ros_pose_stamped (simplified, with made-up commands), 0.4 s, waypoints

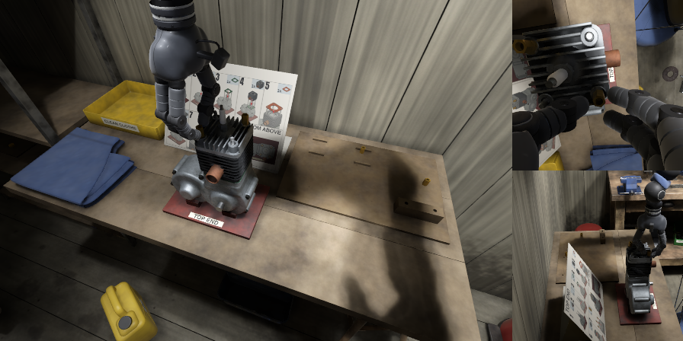R 506 218 303, -1 1 -100, -94 33 1, 18, tips 0 -21 177, 15 20 178, -15 18 178. Base. Camera 134 15 606, 66 15 -74, 21 -98 0
pose: {position: {x: 0.5060, y: 0.2178, z: 0.3034}, orientation: {x: 0.579, y: -0.815, z: -0.006, w: 0.000}}
gripper: {position: 0.0180}
thumb: {thumb_x: 0.0000, thumb_y: -0.0214, thumb_z: 0.1767}
index: {index_x: 0.0152, index_y: 0.0204, index_z: 0.1782}
middle: {middle_x: -0.0152, middle_y: 0.0179, middle_z: 0.1782}
base: {forward: 0.0000, left: 0.0000, turn_left: 0.000}

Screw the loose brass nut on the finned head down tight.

pose: {position: {x: 0.4998, y: 0.2177, z: 0.3038}, orientation: {x: 0.857, y: -0.515, z: -0.004, w: -0.002}}
gripper: {position: 0.0171}
thumb: {thumb_x: 0.0000, thumb_y: -0.0193, thumb_z: 0.1767}
index: {index_x: 0.0152, index_y: 0.0176, index_z: 0.1782}
middle: {middle_x: -0.0152, middle_y: 0.0167, middle_z: 0.1782}
